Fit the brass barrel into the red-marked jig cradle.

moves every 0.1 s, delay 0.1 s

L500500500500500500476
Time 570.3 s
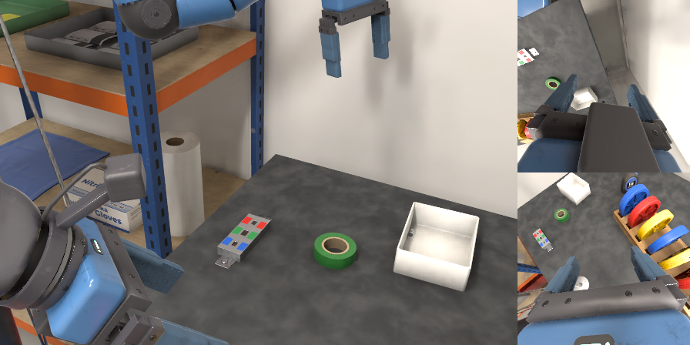C531 R486585333564570532547497412094e377551350 L542578467516599496584488554094e461548448

L503502494500502498500
L508505483500505495500
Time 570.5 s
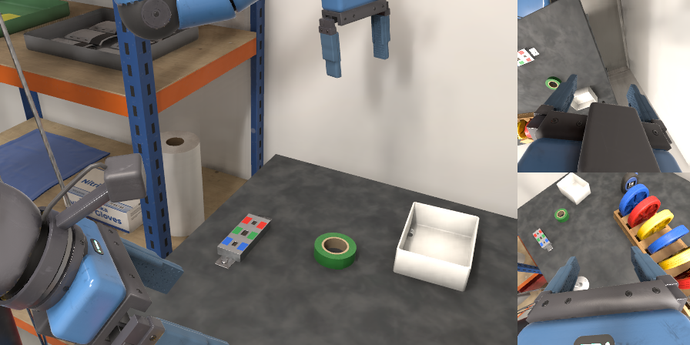C531 R486585333564570532547497412094e377551350 L542578467517599496584488553094e461548448

L514509470501508492500
L519513459501512489500
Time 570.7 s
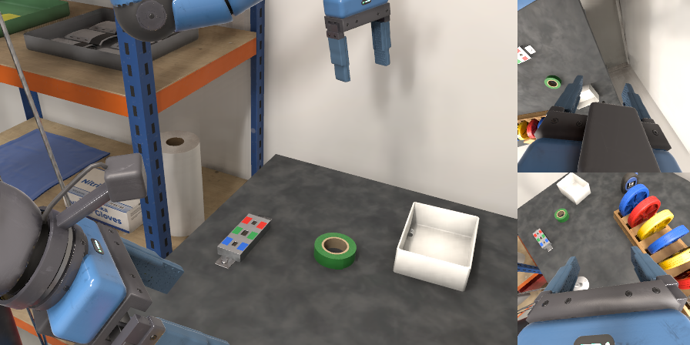C531 R486585333564570532547497412094e377551350 L545580463521598496585484549070e460548447

L522515452501514487500
L523515450500514486500
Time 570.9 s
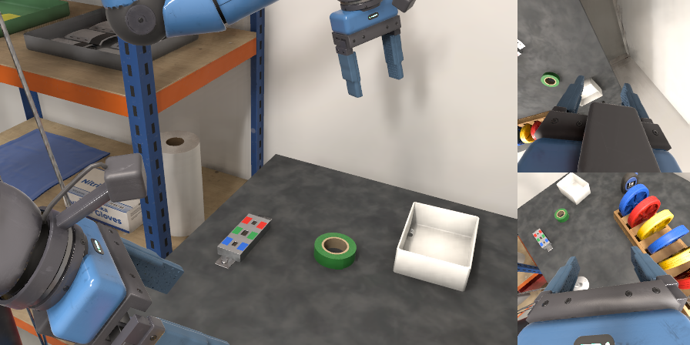C531 R486585333564570532547497412094e377551350 L549583453529596494588476541070e457549444

L523515450500514486500
L523515451501514486500
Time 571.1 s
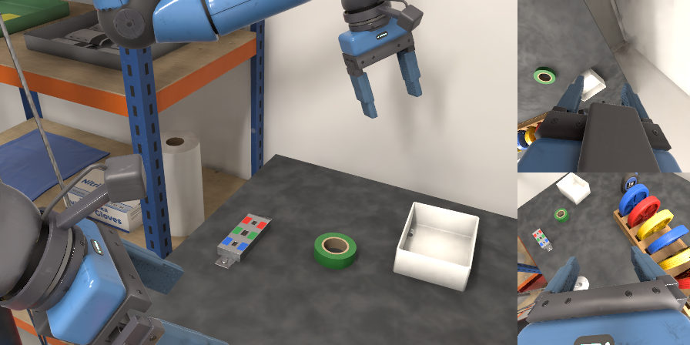C531 R486585332564570532547497412094e377551350 L554586442538592491589467531070e455550442

L522515451501514486500
L522514452500514487500
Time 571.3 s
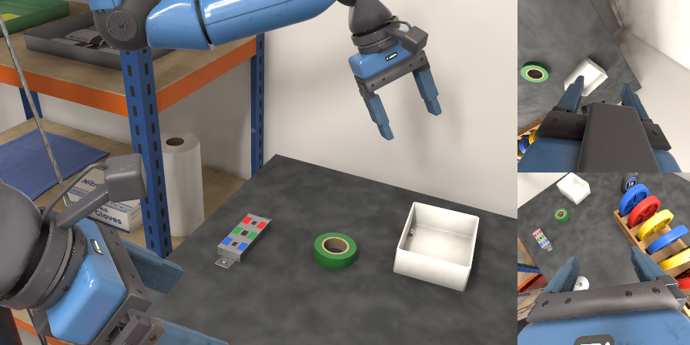C531 R486585332564570532547497412094e377551350 L559590431545588488588458521070e454550440

L519511458500512489500
L514508468500510491500
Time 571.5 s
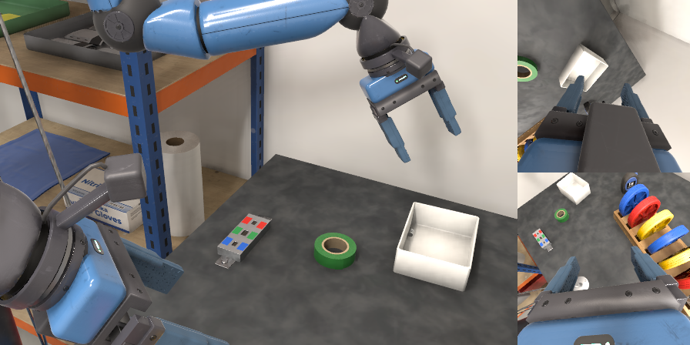C531 R486585332564570532547497412094e377551350 L564593421552584483586450512070e454550439

L508506480500506494500
L503502492
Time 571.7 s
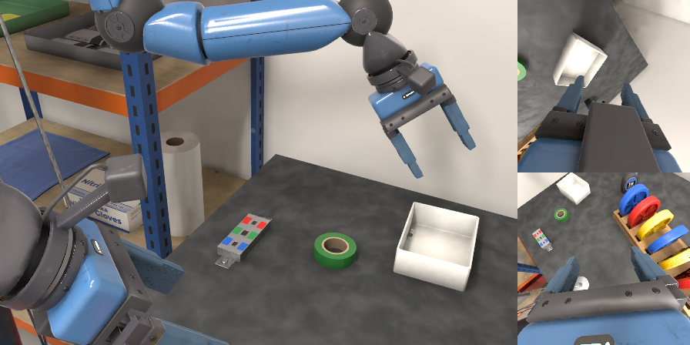C531 R486585332564570532547497412094e377551350 L567595415555581480583445507070e455550438

hold
hold
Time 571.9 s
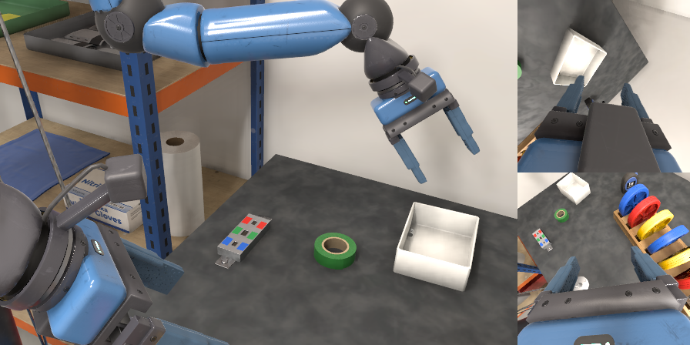C531 R486585332564570532547497412094e377551350 L567595414556580480582444506070e455550438

L500500500
R500502500 L500503500
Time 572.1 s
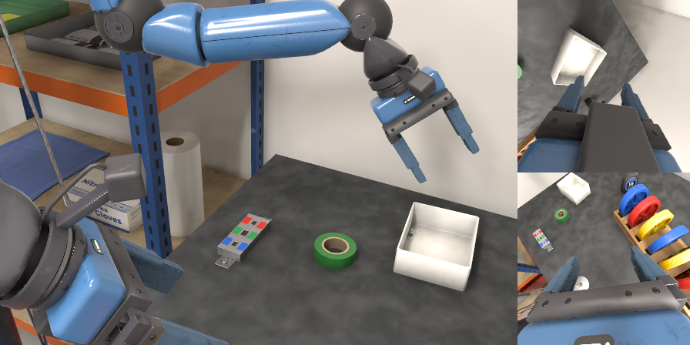C531 R486585333564570532547497412094e377551350 L567595414556580480582444506070e455550438

R500509500e500509500 L500510500e499509500
R500518500e500518500 L500518500e499518500
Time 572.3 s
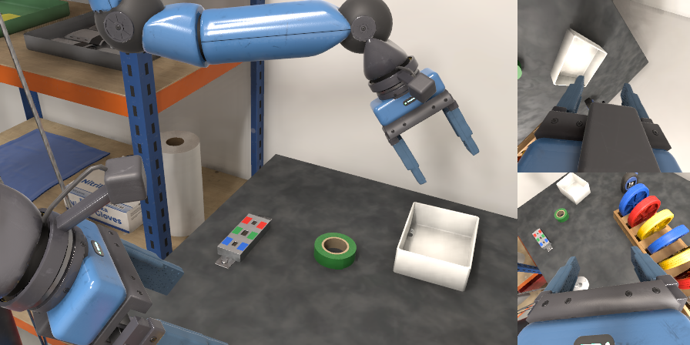C531 R486586332564570532547497412094e377551350 L567596414556580479582444506070e455550438

R500522500e500522500 L500522500e499522500
R500522500e500521500 L501522500e500521500
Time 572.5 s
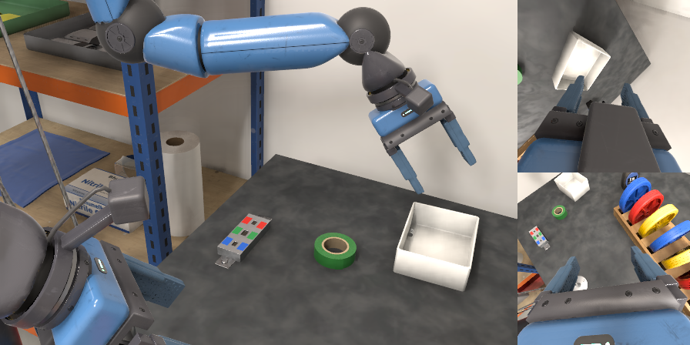C531 R486591332564570532547497412094e377555350 L567601414556580480582444506070e455553438

R500519500e500521500 L500519500e500521500
R499512500e500516500 L500511500e499516500
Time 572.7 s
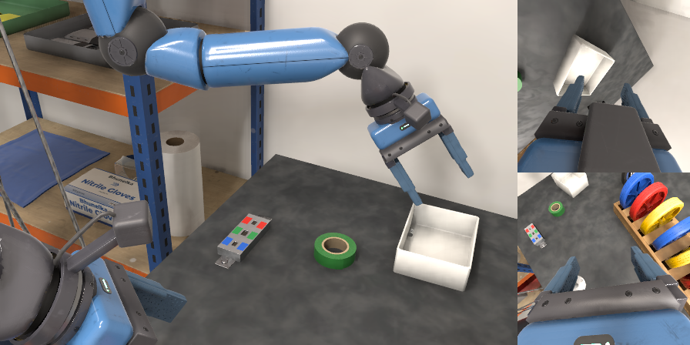C531 R486596332564570532547497412094e377560350 L567606414556580480583444506070e455558438

hold
hold
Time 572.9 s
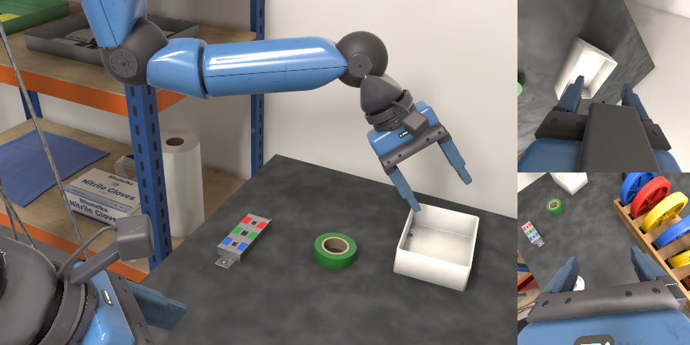C531 R486597332564570532547497412094e377564350 L567608414556580480582444506070e455562438

hold
hold
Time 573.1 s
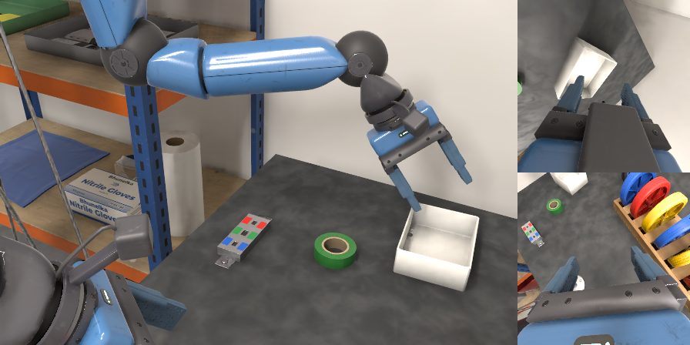C531 R486597332564570532547497412094e377564350 L567607414556580480582444506070e455562438

hold
L498502497502502503460
L496503494505504506460
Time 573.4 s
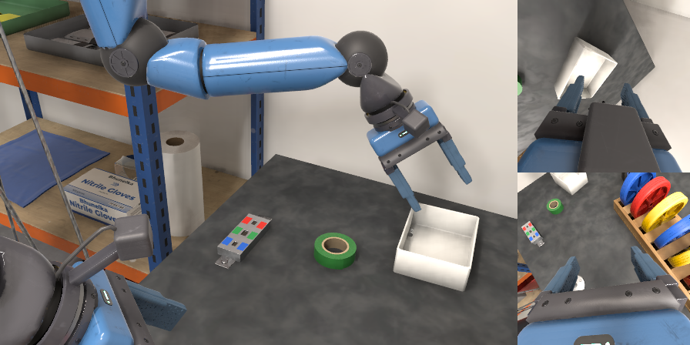C531 R486597332564570532547497412094e377564350 L567607414556580480582444506070e455562438

L494504491508506510460
L492506489510508514500
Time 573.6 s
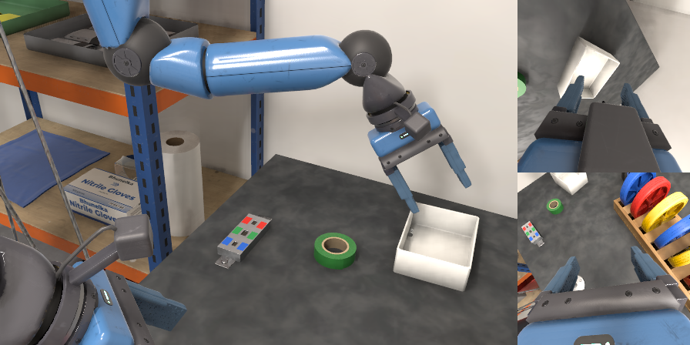C531 R486597332564570532547497412094e377564350 L566608413552583481585447502070e457562437

L492506488510509515460
L492506489510509516468
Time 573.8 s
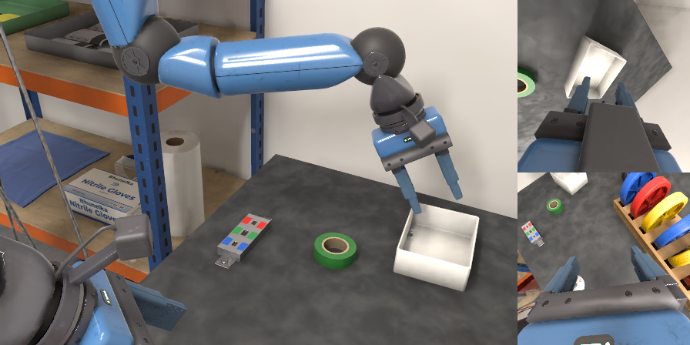C531 R486597332564570532547497412094e377564350 L565609410542589484590456493042e462560435

L492506490509509516500
L492506490508509516500
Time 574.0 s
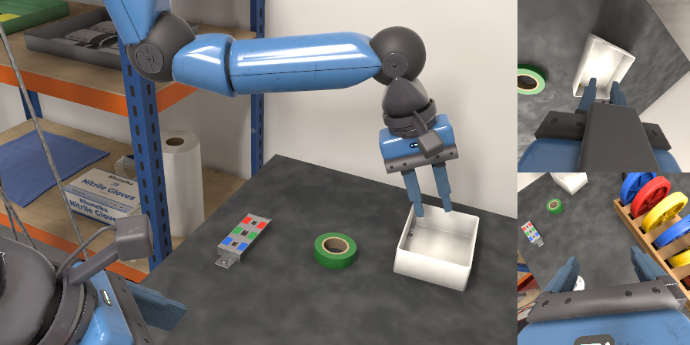C531 R486597332564570532547497412094e377564350 L563611408530595489593468484020e467558433

L492507490508509516500
L492507489508509516500
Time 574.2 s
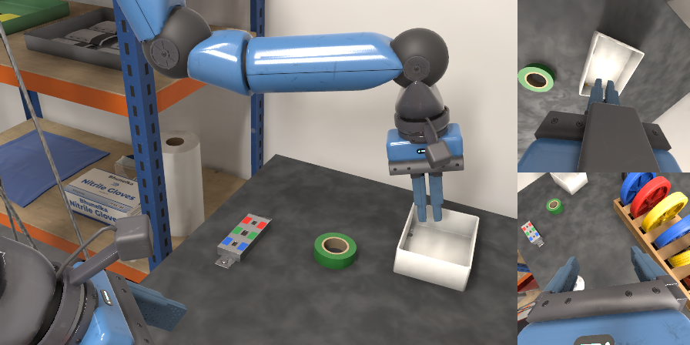C531 R486597332564570532547497412094e377564350 L561612405518598493595481476009e473556430

L492507489507509516500
L492507489505508514500
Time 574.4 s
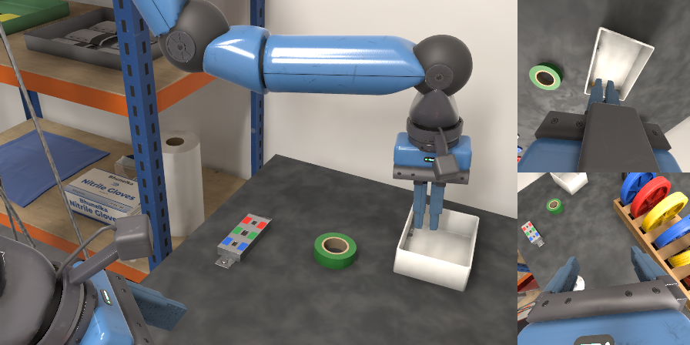C531 R486597333564570532547497412094e377564350 L559614403506600499595494469009e480552427

L494505492504506511500
L496503494503505508500
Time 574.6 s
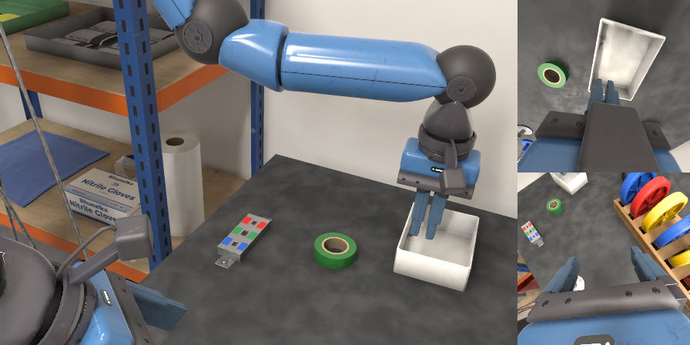C531 R486597332564570532547497412094e377564350 L558616401495600503593506463009e485548424

hold
L499500500
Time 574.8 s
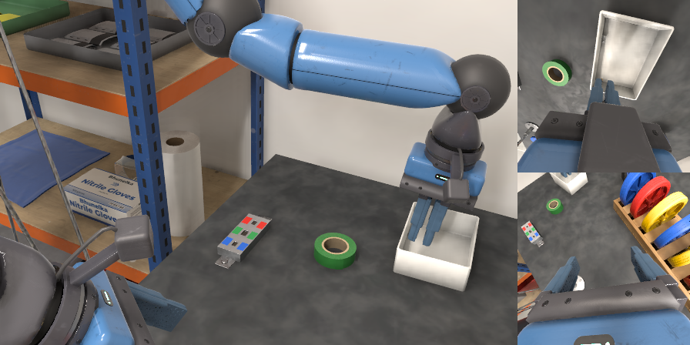C531 R486597332564570532547497412094e377564350 L557617399488599506590513459009e489545422

hold
hold
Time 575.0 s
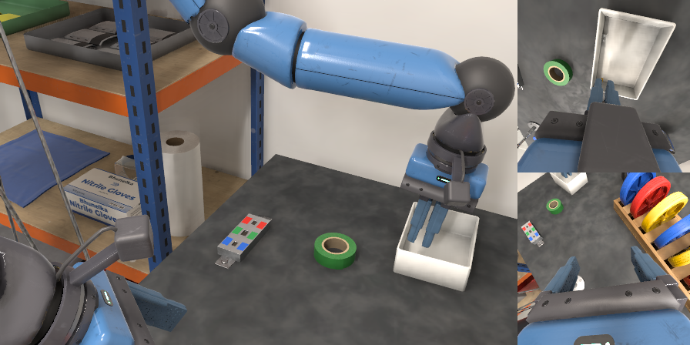C531 R486597332564570532547497412094e377564350 L557617399488599506590513459009e489545422

hold
hold
